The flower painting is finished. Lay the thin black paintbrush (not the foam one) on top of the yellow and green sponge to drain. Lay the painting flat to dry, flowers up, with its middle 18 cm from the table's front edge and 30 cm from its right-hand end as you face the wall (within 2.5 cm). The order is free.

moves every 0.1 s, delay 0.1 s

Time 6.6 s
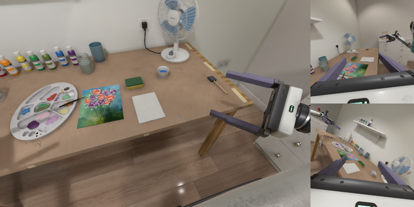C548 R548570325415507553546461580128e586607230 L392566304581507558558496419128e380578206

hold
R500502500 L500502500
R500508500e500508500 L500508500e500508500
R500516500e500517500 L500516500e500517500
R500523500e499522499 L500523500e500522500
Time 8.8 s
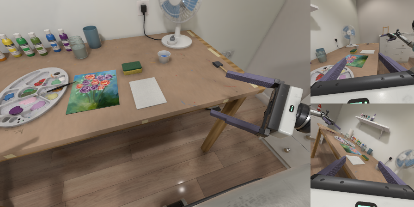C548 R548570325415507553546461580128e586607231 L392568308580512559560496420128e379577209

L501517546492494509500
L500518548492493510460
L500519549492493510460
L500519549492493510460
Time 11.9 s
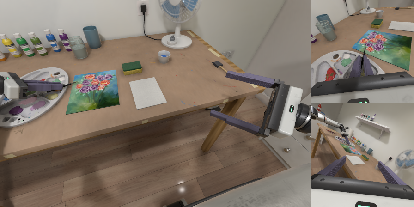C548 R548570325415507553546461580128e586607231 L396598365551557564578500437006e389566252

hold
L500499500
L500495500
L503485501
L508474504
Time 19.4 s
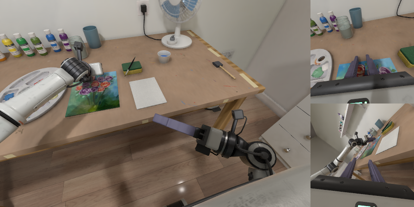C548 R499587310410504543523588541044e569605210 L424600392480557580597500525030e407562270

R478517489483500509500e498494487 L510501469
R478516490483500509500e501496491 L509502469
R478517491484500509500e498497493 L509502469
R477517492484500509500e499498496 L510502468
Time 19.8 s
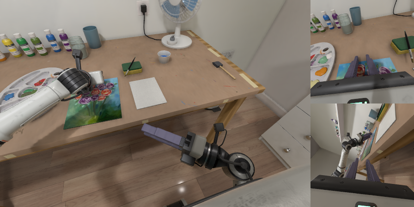C548 R489595306409502542509598517029e568602205 L428600378480557580597500525030e399565263

R477516492486500508500e500498498 L510502469
R479516493490499506500e500499499 L509502471
R483513494494500503500e501500501 L507502476
R489508497497500501500e505501503 L505502485
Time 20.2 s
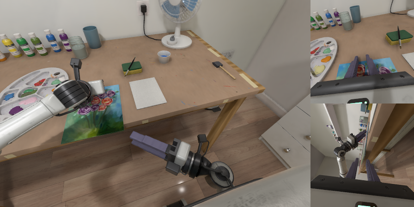C548 R480601303409500542500600501029e568602205 L432600366480557580597500525030e395568257

R495504498e506501503 L503502492
hold
hold
hold
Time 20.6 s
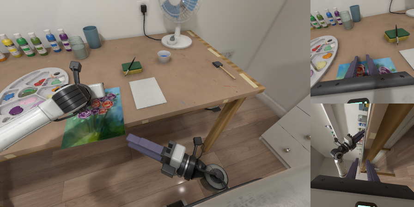C548 R479602302409500541500600500029e570602205 L433600364480557580597500525030e394568256

hold
Re512501506
Re524502512
R500500501e528502515
Re527501516
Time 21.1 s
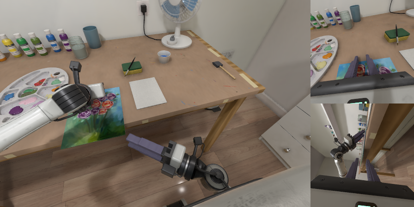C548 R479602302409500541500600500029e578603210 L433600364480557580597500525030e394568256

Re524500516 L500501501
R498500501e517500514 L499498503
R495501502e508502511 L498492506
R489500505 L498477507
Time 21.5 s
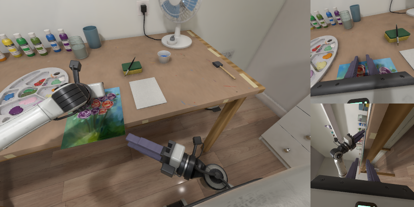C548 R477602303409500541500600500029e585603216 L432598365480557579597500525030e394567257

R483500508 L497465505e498481509
R479500510 L493457498e492477504
R478500511 L487457489
R478500510e484509516 L482466480
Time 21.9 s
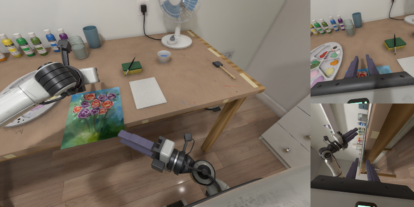C548 R469602307409500541500600500029e577607221 L429582364480557579597500525030e391559258

R481500509e492507519 L479477476
R487500506e497504516 L483489482
R493501503e500502510 L491496491
L497501497
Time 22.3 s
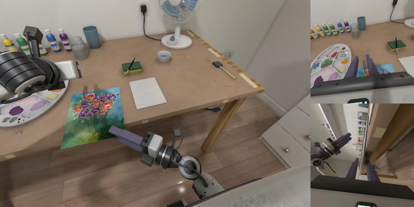C548 R463602310409500541500600500029e575610227 L422576356480557580597500525030e384556251

hold
hold
R500500501 L500500500
R500500501500500500470
hold
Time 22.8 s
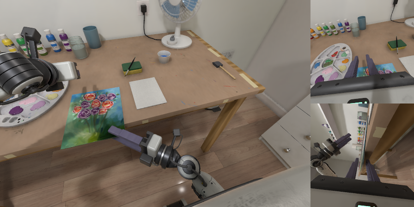C548 R463603310409500541500600500029e575610228 L422576356480557579597500525030e384556251

hold
hold
hold
hold
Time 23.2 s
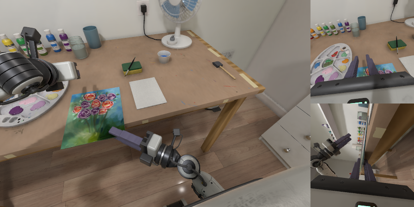C548 R463603310409500541500600500003e575610228 L422576356480557579597500525030e384556251

R500499500
R500497500
R500493500
R502486500
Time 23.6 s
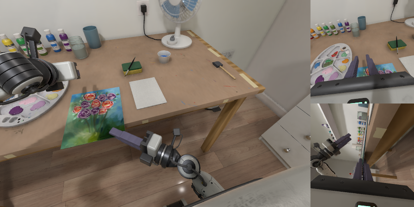C548 R463602310409501541501600499003e574610227 L422576356480557579597500525030e384556251

R505481501
R506485502
R505490502501500501500
R503495501
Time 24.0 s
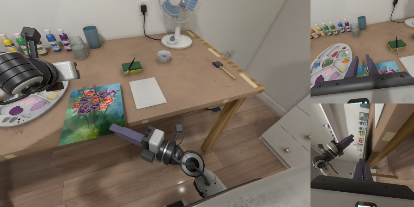C548 R465596311409501541501600499003e573610226 L422576356480557579597500525030e384556251

R501498500
hold
hold
R504499501
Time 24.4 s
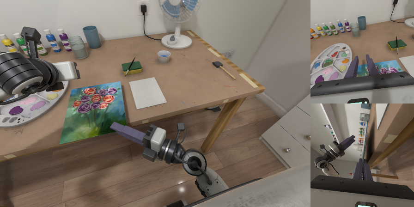C548 R465595311409500541500600500003e573610226 L422576356480557579597500525030e384556251

R511499504
R524500508
R536500511
R543500514501499501500
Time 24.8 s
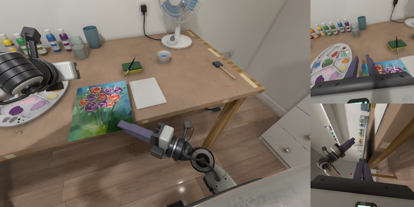C548 R475595314409500541500600500003e583608228 L422576356480557579597500525030e384556251

R546500515
R548500516500500500500
R547500515e520489496
R547501516500500501500e513492494
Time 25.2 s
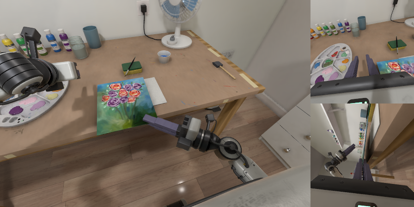C548 R499595321408500540500600500003e598602230 L422576356480557579597500525030e384556251

R547501516e510493496
R547501515500500500500e509493498
R547501515500499500500e508494500
R548501515e508495503
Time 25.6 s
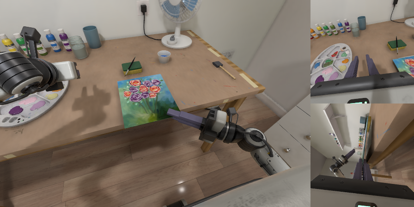C548 R519596328408500538500600500003e603598230 L422576356480557579597500525030e384556251

R548501515e508496505
R547501515e508495507
R547501516500500501500e509495510
R548502516e509495513
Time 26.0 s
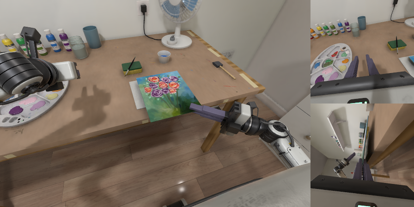C548 R538596334408500538500600500003e608596234 L422576356480557580597500525030e384556251

R548502515500500500500e510494515
R547501515e510493517
R546502515500500500500e510493520
R544505514e508493521
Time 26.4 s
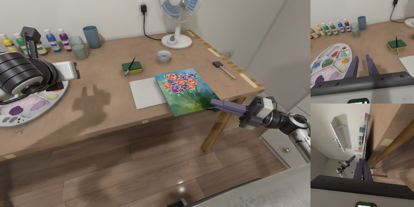C548 R559597341407500537500600500003e612592241 L422576356480557579597500525030e384556251

R538509513500500501500e506494521
R525512509e502498516
R512514504500500500500e499501509
R504510501e498502504
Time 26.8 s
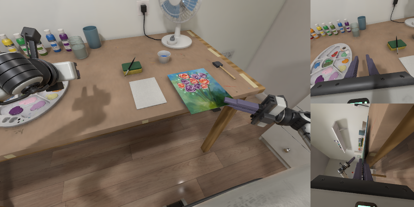C548 R571601345407500537499600500003e614591248 L422576356480557579597500525030e384556251

R501506500
hold
hold
R499501500500500500540
R499501500500500500540
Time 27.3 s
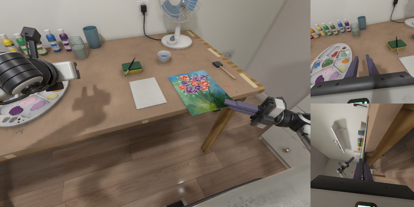C548 R571603345407500537500600500003e613591248 L422576356480557579597500525030e384556251

R500501500500500500540
R500501500499500500540
R500500500500500500540
R500499500500500500532
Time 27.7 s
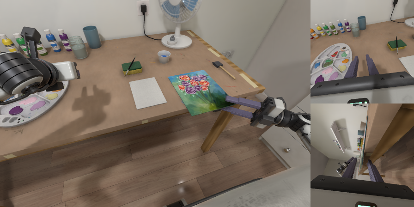C548 R571603345407500537500600500043e614591248 L422576356480557579597500525030e384556251

hold
hold
hold
hold
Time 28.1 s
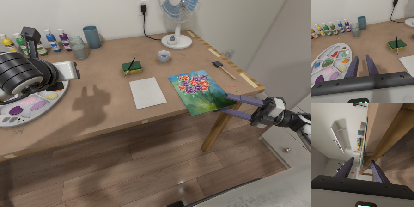C548 R571603345407500537500600500075e614591248 L422576356480557579597500525030e384556251

hold
R498500497499501498500
R496501492498503496500
R491501481496506493500
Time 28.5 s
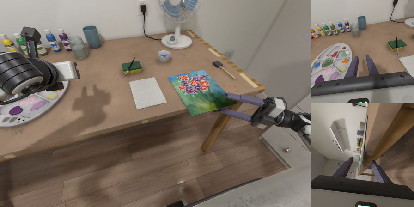C548 R570603343408503539503600498075e614591245 L422576356480557579597500525030e384556251

R486503472494508490500
R484507469494509489500
R485513471494509489500
R491517480494509489500
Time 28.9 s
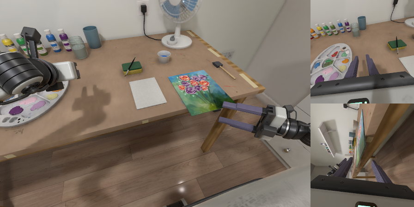C548 R564606331416522550518598487075e615585222 L422576356480557579597500525030e384556251

R497517489495509490500
R499513496496506493500
R499507498
R500503500499500499500
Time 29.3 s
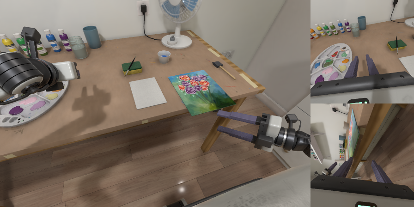C548 R563612328424534555527594480075e616581216 L422576356480557579597500525030e384556251

hold
hold
hold
R498500501
R496500504
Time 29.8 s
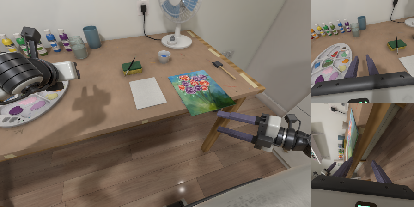C548 R563612328424534555528594479075e616581216 L422576356480557579597500525030e384556251

R494499511
R493499516
R492499520
R492499523
